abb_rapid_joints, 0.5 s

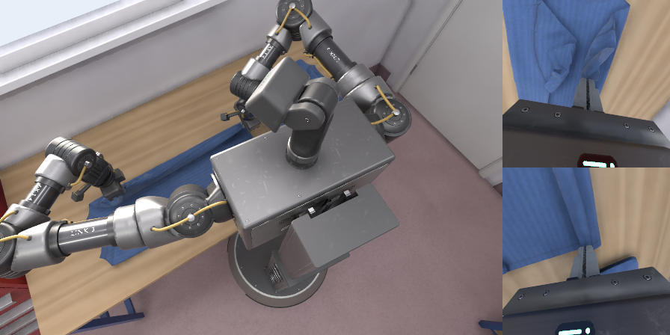R joints 101 -4 -115 119 -68 -16 -65, 419 -21 72, 26 3 -96, 96 9 26, 3. L joints 124 82 -124 135 -84 -2 57, 335 472 128, 8 1 -100, 99 10 8, 3. Torso joints 714. Base. Camera -152 202 1021, 38 -16 -91, -43 -90 -2
T_ROB_R: MoveAbsJ [101.2,-3.5,-115.2,119.3,-68.4,-16.4,-64.8], vmax, fine, tool0;
T_ROB_R: g_MoveTo 2.7;
T_ROB_L: MoveAbsJ [123.5,82.1,-124.5,134.5,-83.5,-1.6,56.8], vmax, fine, tool0;
T_ROB_L: g_MoveTo 2.5;
Set_torso [714.3];
Set_base [0.0,0.0,0.0];

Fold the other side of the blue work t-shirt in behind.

T_ROB_R: MoveAbsJ [98.5,-7.6,-118.4,123.3,-70.6,-23.9,-56.6], vmax, fine, tool0;
T_ROB_L: MoveAbsJ [117.3,88.4,-127.4,140.4,-80.0,-11.6,56.5], vmax, fine, tool0;
T_ROB_L: g_MoveTo 3.2;
Set_base [-0.1,0.0,0.0];
